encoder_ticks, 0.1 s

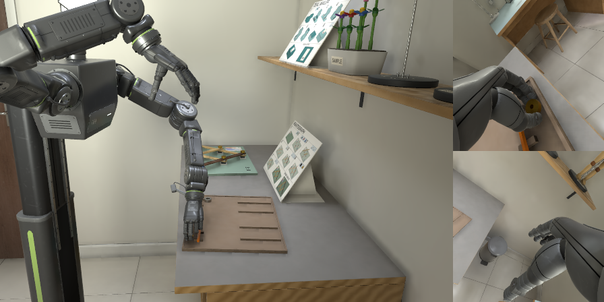R joints -23 106 55 115 -86 81 -142, 449 -332 525, 0 0 -100, 100 0 0, 81, tips 13 -10 103, 18 89 104, 3 90 105, -11 90 102, -24 88 86. L joints 65 12 -113 75 85 -23 -22, 434 -79 22, 0 0 -100, -10 100 0, 19, tips 13 -22 104, 20 -53 105, 5 -54 105, -8 -34 55, -18 -33 49. Torso joints 860. Base. Camera 642 -1121 657, -8 95 -30, 99 10 3
1784,3253,2670,3358,1074,2968,436,81,13,-10,103,18,89,104,3,90,105,-11,90,102,-24,88,86,2785,2182,768,2905,3015,1787,1795,19,13,-22,104,20,-53,105,5,-54,105,-8,-34,55,-18,-33,49,860,0,0,2048

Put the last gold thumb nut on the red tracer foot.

1784,3253,2670,3359,1074,2968,436,81,13,-10,103,18,89,104,3,90,105,-11,90,102,-24,88,86,2791,2185,768,2913,3012,1784,1803,3,14,-33,102,19,-48,104,5,-50,104,-8,-34,52,-17,-33,48,860,0,0,2048
